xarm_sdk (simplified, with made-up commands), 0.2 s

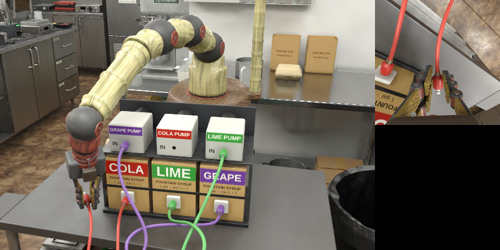R 788 -154 82, -24 -21 -95, 66 -75 0, 19. Base. Camera 1619 381 697, -89 -26 -38, -29 96 0
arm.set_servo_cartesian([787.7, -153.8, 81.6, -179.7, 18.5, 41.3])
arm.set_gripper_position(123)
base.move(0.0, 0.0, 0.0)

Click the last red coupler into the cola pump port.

arm.set_servo_cartesian([789.7, -156.9, 131.3, -179.7, 18.0, 37.6])
arm.set_gripper_position(2)
base.move(-0.1, 0.0, 0.0)
